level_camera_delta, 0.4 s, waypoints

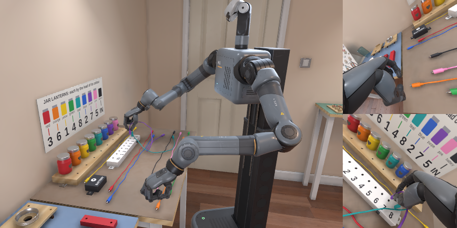R -231 523 1318, -5 100 0, -100 -5 2, 0, tips 25 43 122, 25 62 123, 6 44 75, -13 40 67. L -47 559 722, 0 100 0, 98 0 19, 8, tips 17 -29 108, 25 -63 109, 6 -44 75, -13 -40 67. Base. Camera 617, 0 31 95, 100 -1 0

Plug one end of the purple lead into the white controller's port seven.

R502513500501500502500t501509496i499493498m500500500r500500500 L500500500500500500501i500500500m500500499r500500500 B500500500
